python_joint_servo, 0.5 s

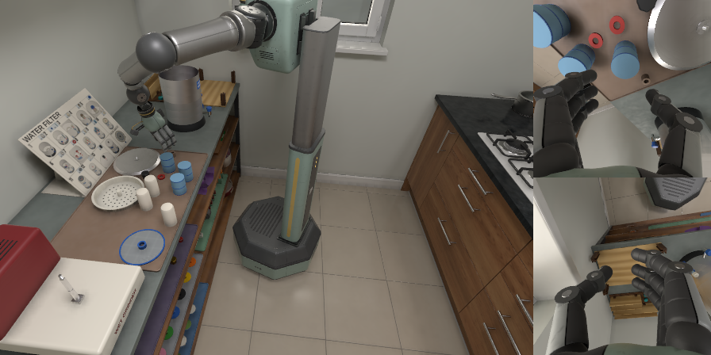R joints 141 66 -136 116 -84 17 27, 438 -402 1222, 0 -1 -100, -28 96 -1, 25, tips 0 -23 145, 23 21 147, 0 21 146, -23 20 146. L joints 102 79 -129 108 -61 6 -79, 378 423 998, -7 -20 -98, 96 -27 -1, 66, tips 0 42 145, 23 -41 147, 0 -41 146, -23 -41 147. Torso joints 924. Base. Camera -443 1181 1723, 31 -69 -66, -90 -44 3
right.servo_j([2.463, 1.158, -2.374, 2.031, -1.468, 0.293, 0.469])
right.gripper.move(0.025)
right.move_thumb(0.000, -0.023, 0.145)
right.move_index(0.023, 0.021, 0.147)
right.move_middle(0.000, 0.021, 0.146)
right.move_ring(-0.023, 0.020, 0.146)
left.servo_j([1.773, 1.381, -2.260, 1.880, -1.059, 0.102, -1.381])
left.gripper.move(0.066)
left.move_thumb(0.000, 0.042, 0.145)
left.move_index(0.023, -0.041, 0.147)
left.move_middle(0.000, -0.041, 0.146)
left.move_ring(-0.023, -0.041, 0.147)
torso.move(0.924)
base.move(0.000, 0.000, 0.000)

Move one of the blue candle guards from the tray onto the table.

right.servo_j([2.465, 1.159, -2.377, 2.033, -1.467, 0.292, 0.469])
right.move_thumb(0.000, -0.022, 0.145)
right.move_ring(-0.023, 0.021, 0.146)
left.servo_j([1.557, 1.335, -2.166, 1.807, -0.945, 0.067, -1.406])
left.gripper.move(0.067)
left.move_thumb(0.000, 0.043, 0.145)
left.move_index(0.023, -0.042, 0.147)
left.move_middle(0.000, -0.042, 0.146)
left.move_ring(-0.023, -0.042, 0.147)
